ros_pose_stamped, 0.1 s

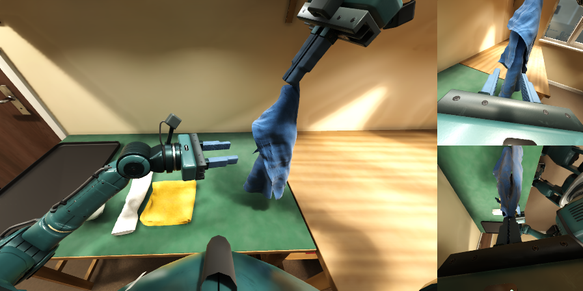R 401 -134 1231, -1 43 -90, -95 -27 -13, 2. L 394 -26 1052, 29 -94 -16, -96 -29 -3, 43. Base. Head 0 40. Camera 115 0 1309, 77 0 -64, 0 -100 0
right_pose: {position: {x: 0.4013, y: -0.1338, z: 1.2306}, orientation: {x: -0.786, y: 0.576, z: 0.134, w: 0.178}}
right_gripper: {position: 0.0015}
left_pose: {position: {x: 0.3945, y: -0.0260, z: 1.0519}, orientation: {x: 0.606, y: -0.463, z: 0.526, w: 0.377}}
left_gripper: {position: 0.0431}
base: {forward: 0.0000, left: 0.0000, turn_left: 0.000}
head: {pan: 0.000, tilt: 0.697}

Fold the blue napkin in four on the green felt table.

right_pose: {position: {x: 0.4011, y: -0.1334, z: 1.2311}, orientation: {x: -0.786, y: 0.576, z: 0.134, w: 0.178}}
right_gripper: {position: 0.0023}
left_pose: {position: {x: 0.3971, y: -0.0394, z: 1.0459}, orientation: {x: 0.634, y: -0.422, z: 0.547, w: 0.349}}
left_gripper: {position: 0.0381}
